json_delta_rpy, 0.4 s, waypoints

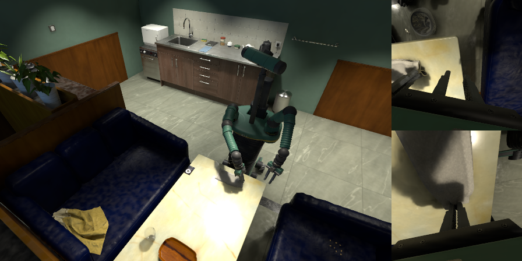R 604 157 744, -1 34 -94, -100 -5 0, 6. L 561 332 824, 32 -12 -94, 34 94 0, 34. Base. Camera 1658 348 2131, -65 -39 -65, -52 86 0

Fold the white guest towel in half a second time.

{"right": {"position": {"x": 0.2, "y": -26.2, "z": 28.3}, "rotation": {"roll": 5.5, "pitch": 0.6, "yaw": 0.0}, "grip": 0.00}, "left": {"position": {"x": -0.2, "y": -0.3, "z": -0.2}, "rotation": {"roll": 0.0, "pitch": 0.0, "yaw": 0.3}}, "base": {"forward": 0.7, "left": 0.0, "turn_left": 0.0}}
